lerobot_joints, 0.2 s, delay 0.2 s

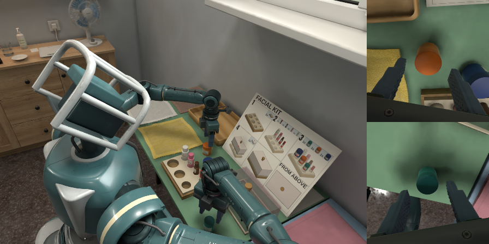R joints 108 58 -104 138 -82 84 -121, 301 -194 81, 0 0 -100, 34 -94 0, 51. L joints 92 23 -89 75 91 -93 28, 540 105 83, 0 1 -100, -42 -91 -1, 61. Torso joints 251. Base. Camera -69 -556 823, 47 66 -59, 82 -58 1
{"right_j1.pos": 108.2, "right_j2.pos": 58.1, "right_j3.pos": -104.0, "right_j4.pos": 138.1, "right_j5.pos": -82.3, "right_j6.pos": 84.1, "right_j7.pos": -121.2, "right_grip.pos": 47, "left_j1.pos": 92.3, "left_j2.pos": 22.6, "left_j3.pos": -89.0, "left_j4.pos": 75.4, "left_j5.pos": 91.4, "left_j6.pos": -92.9, "left_j7.pos": 28.1, "left_grip.pos": 55, "t1.pos": 251.3, "forward.pos": 0.0, "left.pos": 0.0, "turn_left.pos": 0.0}

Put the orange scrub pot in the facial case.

{"right_j1.pos": 108.2, "right_j2.pos": 58.1, "right_j3.pos": -104.0, "right_j4.pos": 138.1, "right_j5.pos": -82.3, "right_j6.pos": 84.1, "right_j7.pos": -121.2, "right_grip.pos": 47, "left_j1.pos": 91.6, "left_j2.pos": 22.8, "left_j3.pos": -89.2, "left_j4.pos": 75.7, "left_j5.pos": 90.9, "left_j6.pos": -92.4, "left_j7.pos": 28.3, "left_grip.pos": 55, "t1.pos": 251.3, "forward.pos": -0.1, "left.pos": -0.1, "turn_left.pos": 0.0}
